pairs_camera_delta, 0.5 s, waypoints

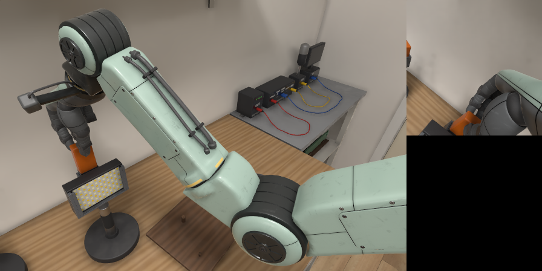R -255 19 528, -4 80 59, -75 -42 52, 14, tips 19 39 149, 30 73 150, 6 71 150, -14 51 67. Base. Camera 641, 3 -81 -59

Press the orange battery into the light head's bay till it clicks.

position x=+0 y=+5 z=+4 grip=-14 thumb thumb_x=+3 thumb_y=+31 thumb_z=-13 index index_x=-2 index_y=-15 index_z=-6 middle middle_x=+0 middle_y=-19 middle_z=-9 ring ring_x=+0 ring_y=-1 ring_z=+1 | base forward=+0 left=+0 turn_left=+0.0
